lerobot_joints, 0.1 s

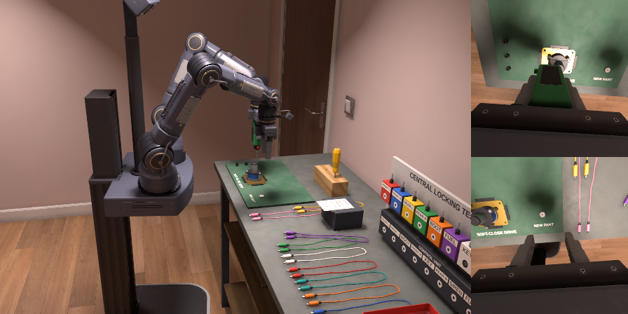R joints -19 33 7 92 -24 66 27, 464 -68 213, 0 0 -100, 18 -98 0, 50. L joints -13 25 -1 99 -22 63 33, 452 167 209, 0 0 -100, 17 -99 0, 42. Torso joints 585. Base. Camera 271 -1690 830, 4 93 -36, 100 -4 1
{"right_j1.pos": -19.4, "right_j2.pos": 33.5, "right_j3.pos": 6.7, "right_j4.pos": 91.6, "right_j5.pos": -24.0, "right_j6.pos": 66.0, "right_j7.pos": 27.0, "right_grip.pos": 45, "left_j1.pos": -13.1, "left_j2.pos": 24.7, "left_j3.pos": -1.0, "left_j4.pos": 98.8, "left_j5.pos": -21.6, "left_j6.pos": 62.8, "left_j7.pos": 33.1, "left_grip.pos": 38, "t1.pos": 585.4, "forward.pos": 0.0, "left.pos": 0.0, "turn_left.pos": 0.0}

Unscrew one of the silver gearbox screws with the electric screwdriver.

{"right_j1.pos": -19.4, "right_j2.pos": 33.5, "right_j3.pos": 6.7, "right_j4.pos": 91.3, "right_j5.pos": -23.9, "right_j6.pos": 66.2, "right_j7.pos": 27.0, "right_grip.pos": 45, "left_j1.pos": -12.7, "left_j2.pos": 25.4, "left_j3.pos": -1.3, "left_j4.pos": 100.1, "left_j5.pos": -22.0, "left_j6.pos": 60.5, "left_j7.pos": 33.2, "left_grip.pos": 29, "t1.pos": 584.4, "forward.pos": 0.0, "left.pos": 0.0, "turn_left.pos": 0.0}
